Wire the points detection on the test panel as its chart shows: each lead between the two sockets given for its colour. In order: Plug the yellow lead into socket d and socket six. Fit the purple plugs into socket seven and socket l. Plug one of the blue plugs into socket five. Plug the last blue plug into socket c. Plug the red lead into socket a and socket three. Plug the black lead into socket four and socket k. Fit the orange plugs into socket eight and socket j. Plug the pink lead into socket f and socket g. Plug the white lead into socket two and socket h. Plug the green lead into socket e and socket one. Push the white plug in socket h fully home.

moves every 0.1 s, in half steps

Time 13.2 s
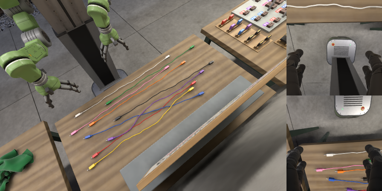C564 R385644326500600500584500554126t518426647i518574647m482574647r482426647e355609391 L447644394500600500416500446126t518574647i518426647m482426647r482574647e432605466

Lt500499500i500501500m500501500r500499500
R498496497501498502500t500506500i500494500m500494500r500506500 L503498498499498498500t500494500i500506500m500506500r500494500
R497494490500494504500t500512500i500489500m500489500r500511500 L508494493500494496500t500488500i500512500m500512500r500488500
R494488478502486511500t500511500i500489500m500489500r500511500 L518486483498488489500t500489500i500512500m500512500r500488500
R492480463503478517500t500509499i500489499m500489499r500511499 L528480472495480484500t500491500i500511500m500511500r500489500
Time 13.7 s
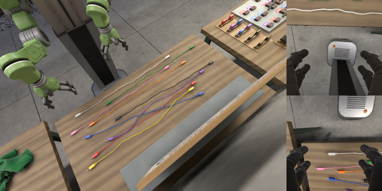C564 R384642323495600501580503560109t518438647i518562647m482562647r482438647e356606389 L449642392505600499420504441108t518562647i518438647m482438647r482562647e432605464

R490474452503474521500t500506500i500489500m500489500r500511500 L537474464495476480500t500494500i500511500m500511500r500489500
R487472447504472523500t500505500i500489500m500489500r500511500 L539472461494472478500t500495500i500511500m500511500r500489500
R487470447504470523500t500505500i500488500m500488500r500512500 L539470461493472476500t500495500i500511500m500511500r500489500
R487470447503470524500t500507500i500489500m500489500r500511500 L539472461493472476500t500493500i500511500m500511500r500489500
R487470447503470524500t500508500i500489500m500489500r500511500 L539472461495472475500t500492500i500511500m500511500r500489500
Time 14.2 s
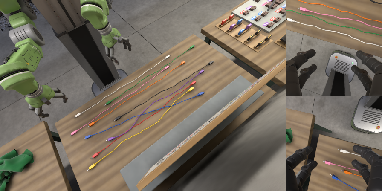C564 R381635309474597501560515579082t518447647i518546647m482546647r482454647e363594376 L460635381525597498438514422082t518553647i518454647m482454647r482546647e434604454

R488470449504470523500t500508500i500488500m500488500r500512500 L538470462495472475500t500492500i500511500m500511500r500489500
R488472449504468523500t500509500i500488500m500488500r500512500 L538470462493472476500t500491500i500512500m500512500r500488500
R488472449503468524500t500509500i500488500m500488500r500512500 L538472462493472476500t500491500i500512500m500512500r500488500
R488472449502470522500t500509500i500488500m500488500r500512500 L538472462493472476500t500491500i500512500m500512500r500488500
R488472449502470522500t500510500i500488500m500488500r500512500 L538470462493472476500t500490500i500513500m500513500r500487500
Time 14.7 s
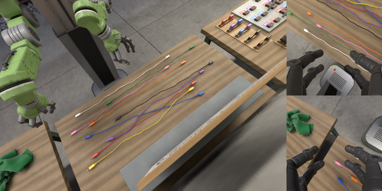C564 R378628295455589495532521592052t518461647i518529647m482529647r482471647e369586366 L471628371544590503464520409052t518539647i518471647m482471647r482529647e436602441

R488472449503470524500t500512500i500487500m500487500r500513500 L538472462493472476500t500488500i500513500m500513500r500487500
R488472449503470524500t500512500i500494500m500494500r500506500 L538472462495472475500t500488500i500506500m500506500r500494500
R491472450504470523500t500512500i500495500m500495500r500505500 L537472460495472475500t500487500i500505500m500505500r500495500
R491472450504470523500t500512500 L537472460493474476500t500493499i500502499m500502499r500498499
R491472450503468524500t500509497i500484495m500484495r500516495 L537472460493474476500t500491497i500517494m500517494r500483494
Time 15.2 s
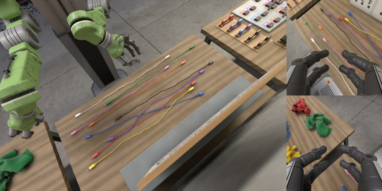C564 R375621280440579485502521598023t518479647i518519647m482519647r482481647e374582358 L482621360560579512492521402025t518522647i518481647m482481647r482519647e437599426

R491472450503468524500t500502500i500499500m500499500r500501500 L538472462493472476500t500497500i500501500m500501500r500499500
R489472451503470524500t500504499i500495498m500495498r500505498 L538472462493472476500t500495499i500506498m500506498r500494498
R489472451503470524500t500500501i500506502m500506502r500494502 L537472460493472476500t500487496i500514494m500514494r500486494
R489472451503470524500i500504501m500504501r500496501 L537472460493474476500t500500501i500498501m500498501r500502501
R492472451504468523500 L537472460493474476500t500502502i500492503m500492503r500508503
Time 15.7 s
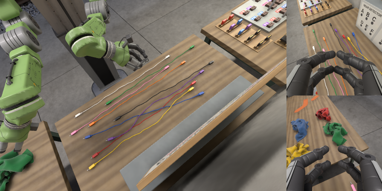C564 R372614266431565469472514595018t518482646i518516646m482516646r482484646e377581353 L492614350571566525521514403005t518514645i518493643m482491644r482509644e439594410

R492472451504468523500 L537474460493472476500
R490474452503470524500 L537474460493472476500t500502501
R490472452502470522500 L535474461494474478500
R492476456503470521500 L534474464494476478500
R493478465501476518500 L527478470494480482500
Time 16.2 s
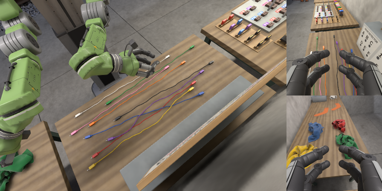C564 R370607253429553453446503584019t518482646i518517646m482517646r482483646e377581351 L501607339575553540546503411019t518518647i518483647m482483647r482518647e443586392

R496484477501484513500 L518484480495486487500
R497490490500490507500 L509490492
L503496501499498498500
L500498504
hold
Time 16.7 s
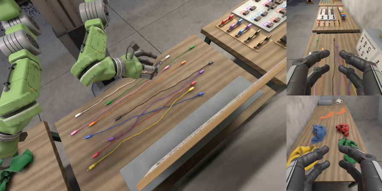C564 R369606250430550449441500581019t518482646i518517646m482517646r482482646e377582351 L503605337575550544550500414019t518518647i518482647m482482647r482518647e444582386

hold
R501498502
L500500504
L500498507
hold
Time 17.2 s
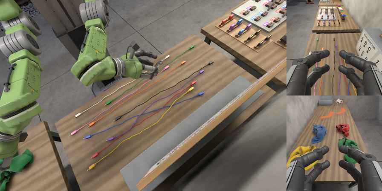C564 R369606250430550449441500581019t518482646i518517646m482517646r482482646e377582350 L503605337575550543550500413019t518518647i518482647m482482647r482518647e444582386

hold
hold
hold
B501501500
B505508502
B512520504
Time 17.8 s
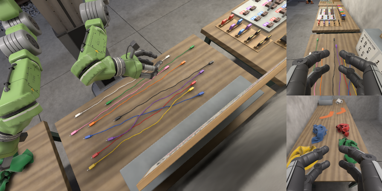C564 R370606250430550449441500581019t518482646i518517646m482517646r482482646e378582350 L503605337575550543550500414019t518518647i518482647m482482647r482518647e446582387

B520533506
B527544508
B531551510
B532553510
B531550509
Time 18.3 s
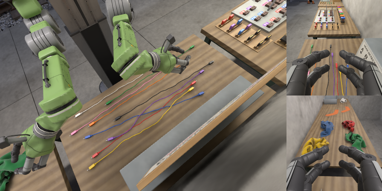C564 R404606251431550447439500579019t518482646i518517646m482517646r482482646e407582351 L534606342573551546553500415019t518518647i518482647m482482647r482518647e473582389

B527544508
B520534507
B512521504
hold
hold
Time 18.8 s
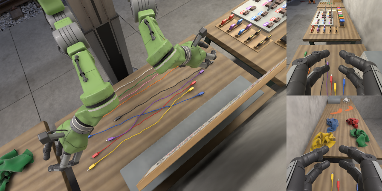C564 R425605252432549445437500578019t518482646i518517646m482517646r482482646e426582353 L554606346572551547554500416019t518518647i518482647m482482647r482518647e491582392

hold
hold
hold
L509502504500500500500
L509502507
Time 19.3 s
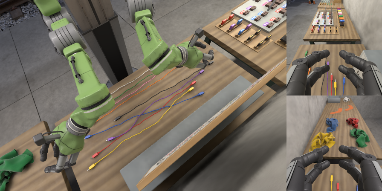C564 R423606252433550446437500578019t518482646i518517646m482517646r482482646e426582352 L552605345573550547554500416019t518518647i518482647m482482647r482518647e491582392

hold
hold
hold
hold
R501504502 L499504503
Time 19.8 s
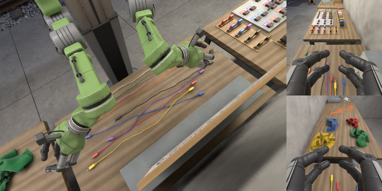C564 R423606252433550446437500578019t518482646i518517646m482517646r482482646e426582352 L552605345573550547554500416019t518518647i518482647m482482647r482518647e491582392

R502516503e502516496 L502516503e502516496
R502530503e502532496 L503532505e502532496
R500544504e502544496 L502546503e501544497
R499550503e502546496 L499552503e501548497
R499550503e502548496 L498552504e501550497
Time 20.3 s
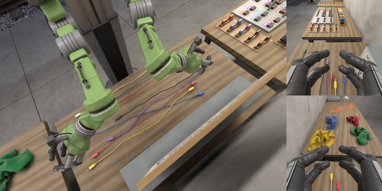C564 R423615252433550446437500578019t518482646i518517646m482517646r482482646e426590352 L552615345573550547554500416019t518518647i518482647m482482647r482518647e491591392

R499546503e502548496 L498548504e501548497
R500544504e502546496 L500544504e502546496
R500544504e502546496 L500544504e502546496
R500544504e502546496 L500544504e502546496
R499542503e502544496 L499542503e502544496
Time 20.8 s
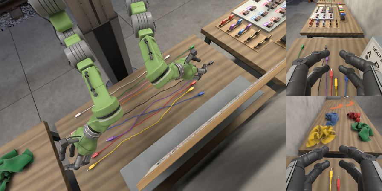C564 R423627252433550446437500578019t518482646i518517646m482517646r482482646e426602352 L552627346573550547554500416019t518518647i518482647m482482647r482518647e491603392

R499538503e502542496 L499538503e502542496
R499528503e502536496 L499528503e502536496
R500514504e502522496 L500516504e502522496
hold
hold
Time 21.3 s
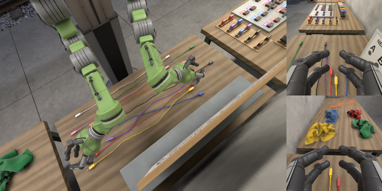C564 R423633252433550445437500578019t518482646i518517646m482517646r482482646e426610352 L552633345573550547554500416019t518518647i518482647m482482647r482518647e491610392

hold
hold
R503508489 L498506497
R504520479e511508475 L496520489e502498492
R505550474 L495552484
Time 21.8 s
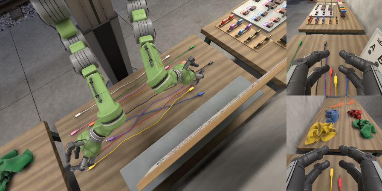C564 R423635250432550446437500578019t518482646i518517646m482517646r482482646e426610350 L552635344573550547554500416019t518518647i518482647m482482647r482518647e491610391

R505580476 L495580484
R504596484 L497596490
R500596493 L496598498
R500574500 L497576502
R499546503 L498548504
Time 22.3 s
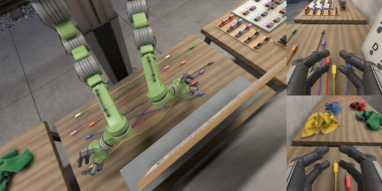C564 R424657245432550446438500578019t518482646i518517646m482517646r482482646e428617346 L551657341573549548555500416019t518518647i518482647m482482647r482518647e491618388

R500522504 L500522504
L500508504
hold
hold
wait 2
R500494504 L500496504
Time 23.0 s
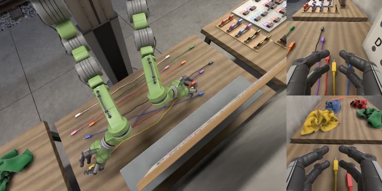C564 R424660245433550446437500578019t518482646i518517646m482517646r482482646e428619346 L551660341573550547554500416019t518518647i518482647m482482647r482518647e491619388

R501494506
L501498506
hold
R499498503
R500498504 L499498503
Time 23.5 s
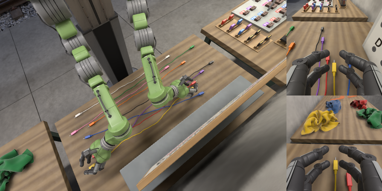C564 R424660246433550446437500578019t518482646i518517646m482517646r482482646e428619347 L551660342573550547554500416019t518518647i518482647m482482647r482518647e491619388

R505500509 L499500503
R513504513
R525510523500502500500 L500504504
R532518530 L500510504
R534528531500502500500 L503516505
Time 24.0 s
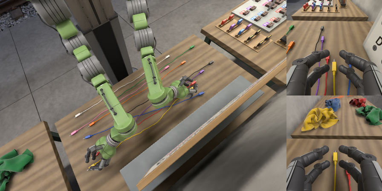C564 R430663250432550446438500578019t518482646i518517646m482517646r482482646e430619348 L551662341573550547554500416019t518518647i518482647m482482647r482518647e491619387

R528540528500502500500 L503522505
R510542513500504500500 L502532503
R491538496500504500500 L500542504
R472522480 L499536503498498501500
R462508476 L499526503
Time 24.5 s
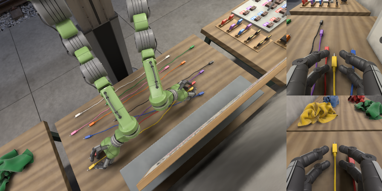C564 R429671249431550448440500580019t518482646i518517646m482517646r482483646e432621346 L552671341572550548555500417019t518518647i518482647m482482647r482518647e492619386

R465504479 L499512503498500501500
R473504486 L499508505
R483504491m500502501r500499501
Rr500498501
Rm500503501
Lm500498501
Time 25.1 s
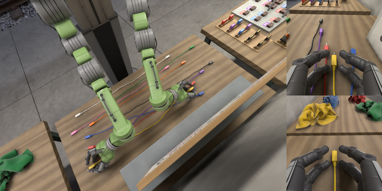C564 R425671247431550448440500580019t518482646i518517646m482517646r482483646e430621344 L552671341572550547555500416019t518518647i518482647m482483646r482518647e492618385

R498502504
R498498504r500497501 L499500505
R499496503m500503501 L499496505
R499494503m500503501 L499496505
Rm500502501
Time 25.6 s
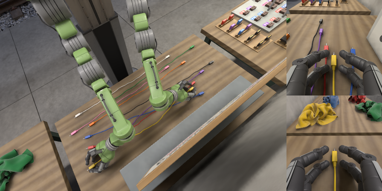C564 R425671247431550448440500580019t518482646i518517646m482520647r482481647e430621344 L552671341572550547555500416019t518518647i518482647m482482647r482518647e492619385

R498496504m500499500r500499500 Lm500498501
Rr500501499
hold
hold
Lm500501500r500499500
Lm500505500r500495500
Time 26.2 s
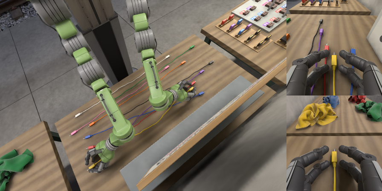C564 R424671247431550448440500580019t518482646i518517646m482519647r482482646e430621344 L552671341572550547555500416019t518518647i518482647m482482647r482518647e492619385

hold
hold
hold
hold
hold
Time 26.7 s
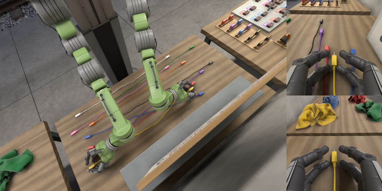C564 R424671247431550448440500580019t518482646i518517646m482519647r482482646e430621344 L552671341572550547555500416019t518518647i518482647m482485647r482513647e492619386

hold
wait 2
Lm500517493r500483492
Lm500518492r500482492
Lm500518492r500482491
Lm500518491r500483491
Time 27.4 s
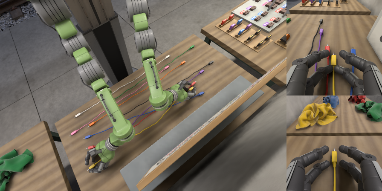C564 R425671247431550448440500580019t518482646i518517646m482519647r482482646e430621344 L552671341572550547555500416019t518518647i518482647m482491645r482508645e492619386

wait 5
Rr500502500
Rm500494499r500505500
hold
hold
Rm500498500
hold
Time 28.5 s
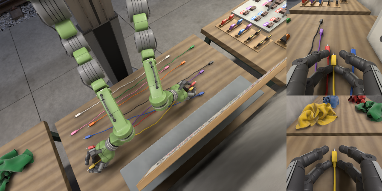C564 R424671247431550448440500580019t518482646i518517646m482513646r482487646e430621344 L552671341572550547555500416019t518518647i518482647m482491645r482508645e492619386

hold
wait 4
Rm500493499r500507499
Rm500482492r500518492
hold
Rm500482491r500518491
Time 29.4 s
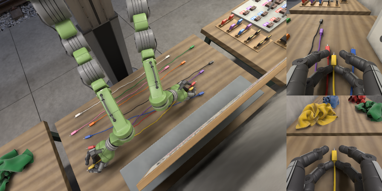C564 R424671247431550448440500580019t518482646i518517646m482508645r482491645e430621344 L552671341572550547555500416019t518518647i518482647m482491645r482508645e492619386

Rm500483491
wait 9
R500482504 L501484506
R498464508 L498466508
R491438519 L491438519
R479420535 L481422534500502500500
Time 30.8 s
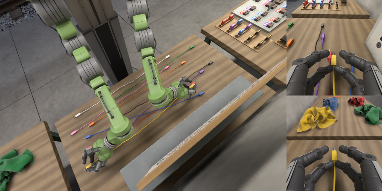C564 R424663248431550448439500580019t518482646i518517646m482508645r482491645e428621347 L551663343572551547554500416019t518518647i518482647m482491645r482508645e491621389

R465420558500498500500 L470422555502502499500
R453434578500496500500 L459436573502504499500
R454450592500490500500 L461450583503510498500
R469458593501482502500 L471460584503516498500
R502464578499474503500 L497466567506526499500
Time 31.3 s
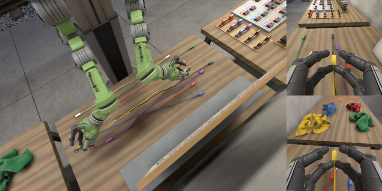C564 R415648268438551441431500573019t518482646i518518646m482508645r482491645e415625369 L542648361577550539545500411019t518518647i518482647m482491645r482508645e485628410

R533468557499468503500e472516570 L523470542508532498500e494520545
R560474539501464502500 L541476518508536498500
R574478526503462501500 L546480503506538499500
R582482521501462502500 L544482495506540499500
R584482525500462500500 L538482494505540497500
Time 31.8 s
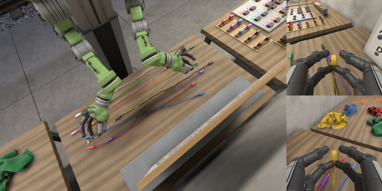C564 R432643276459551424412499547019t518482646i518518646m482508645r482491645e410627382 L553643362586548515514506401019t518518647i518482647m482491645r482508645e484635425

R585486531502460499500 L533484492505538497500
R588486534502460499500 L528486493505538497500
R591490537500460500500 L525490492506540499500
R593492540500462500500 L523494491506540499500
R595494544502460499500 L519494489505540497500
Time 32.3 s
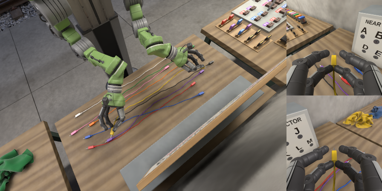C564 R457640285487552415401499514019t518482646i518518646m482508645r482491645e409627388 L560640359587547487480511403019t518518647i518482647m482491645r482508645e484639435

R595496544502460499500 L516494488503538498500
R597496547502460499500 L512496488504538500500
R596498548502462499500 L509498488504538500500
R597498550501462497500 L506498487506538499500
R598498549501462497500 L505498485503538498500
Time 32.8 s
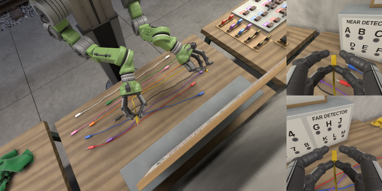C564 R483639297517552416402499480019t518482646i518518646m482508645r482491645e410628390 L563640355579548461449516416019t518518647i518482647m482491645r482508645e484641443

R598500549502464499500 L506498483503536498500
R599502546502464499500 L505500481504536500500
R602502542502464499500 L506502478504536500500
R602502535502464499500 L510504473504534500500
R599510518502468499500 L520508463503530498500
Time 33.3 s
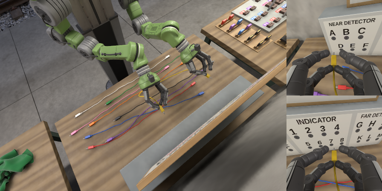C564 R509640308541553426413499451019t518482646i518518646m482508645r482491645e416627389 L564640348564549441426520436019t518518647i518482647m482491645r482508645e485641444

R595520500502472499500 L527518452503526498500
R571546483500482500500 L526544454502516499500
R542568477 L521566465501508502500
R518578483501496497500 L511576480
R505570488501498497500 L506568490
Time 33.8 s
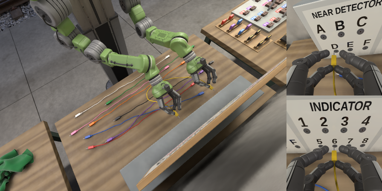C564 R524654305549554431419500442020t518482646i518518646m482508645r482491645e425630384 L570655338558550435420520444019t518518647i518482647m482491645r482508645e490642439

R500552493 L500552496
R500534496 L501532497499500498500
R499516498 L499516498
hold
hold
R497498499
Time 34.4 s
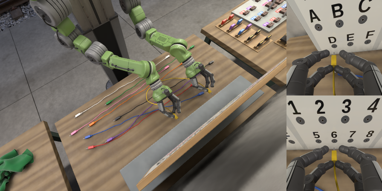C564 R524661304549553431419500442020t518482646i518518646m482508645r482491645e425632384 L571661337558550435420521444019t518518647i518482647m482491645r482508645e490644440

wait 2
R497500499
L497498499
hold
R497498499
hold
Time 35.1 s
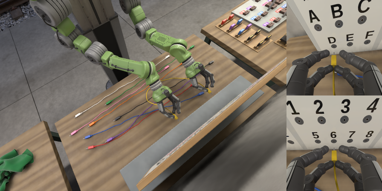C564 R524661303549553431419500442020t518482646i518518646m482508645r482491645e425632383 L570661337558550435420521444019t518518647i518482647m482491645r482508645e490644439

hold
hold
R501498497 L502498496
R503498494 L504498491
R507498489499500498500 L508498486
R511498487496500498500 L510500482501498502500
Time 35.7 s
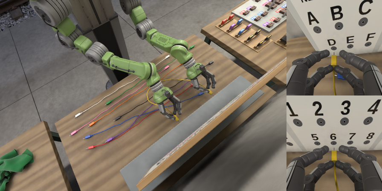C564 R525661301550553431419500442020t518482646i518518646m482508645r482491645e426632382 L572661335558550435420521444019t518518647i518482647m482491645r482508645e491644438

R512496486496500498500 L512498481
R511498487496500498500 L510498482503498501500
R509496488 L508498486502498499500
R506498490 L506498490
L503496494
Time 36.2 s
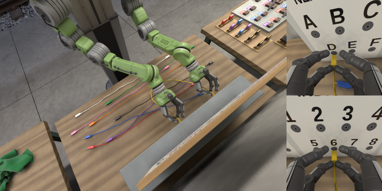C564 R528661298550551430419500442020t518482646i518518646m482508645r482491645e429632380 L575661331559551437421521443019t518518647i518482647m482491645r482508645e494642433

hold
hold
hold
hold
R506498490 L507498491
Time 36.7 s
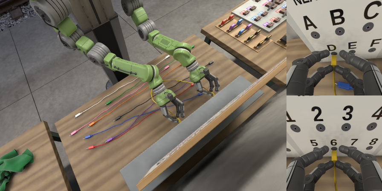C564 R528661298550551430419500442020t518482646i518518646m482508645r482491645e429632380 L575661331559551437421521443019t518518647i518482647m482491645r482508645e494642433

R512498481 L511500484
R516500476 L515500477
R517502474 L517500474
R515502475 L517502474
R519500473 L519500473
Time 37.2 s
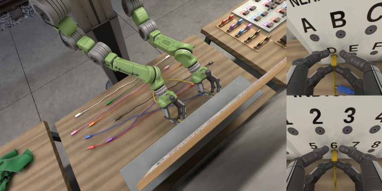C564 R529661296550552430419500442020t518482646i518518646m482509644r482492644e433630378 L576661329559552438421521443019t518518647i518482647m482491644r482509644e497641429

L519502473
R515500475496500498500 L515500475
R506498487 L506500487
R497498499e484516512 L498498501
R497498502 L497498502
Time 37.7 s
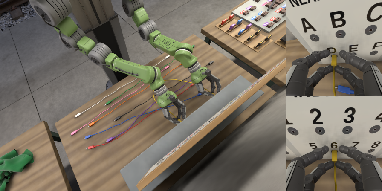C564 R529661296550551430418500442020t518482646i518518646m482509644r482492644e432631378 L576661329559551437421521443019t518518647i518482647m482491645r482508644e496641430

hold
hold
hold
Rm500511502r500488502 Lm500509496r500491496
R496498500m500513502r500487502 L497498499m500501500r500500499
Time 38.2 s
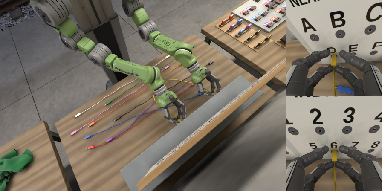C564 R529661296550550430419500442020t518482646i518518646m482511645r482489645e431632379 L576661329559551437421521443019t518518647i518482647m482491645r482508644e496642431

R489496509m500515503r500485503 L492496510t500501500i500499500m500499500r500501500
R476494523500502500500m500507501r500493501 L482494525t500502500i500498500m500498500r500502500
R452482537500508500500m500500501r500500501 L469484550498494501500t500501500i500499500
R429472544500514500500m500497499r500503499 L463472571497488499500m500495501r500506501
R411462529500524500500 L470462576497480499500t500499500i500501500m500494501r500507502
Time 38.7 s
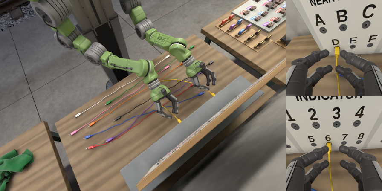C564 R518657303545551427415500447020t518482646i518518646m482520647r482481647e423634384 L570657340562550440424520439022t518519647i518481647m482488645r482512645e490644439

R403458508500532500500 L485458569496474500500
R405458484500536500500m500499500r500501500 L500458556496468500500m500496501r500504501
R411462471500540500500 L510462545496466500500r500503501
R416468464498542501500 L515468538496466500500m500498501
R418474463498542501500 L516472535496468500500
